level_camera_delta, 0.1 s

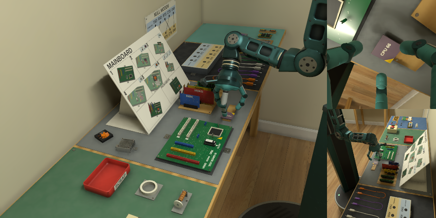R 196 666 1022, 0 100 0, 40 0 91, 61, tips 0 -39 152, 33 19 152, -33 19 152. Base. Camera 723, -4 54 84, 100 7 0

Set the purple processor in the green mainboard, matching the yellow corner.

R505509508500503500501t500501500i501501500m499501500 B500500500
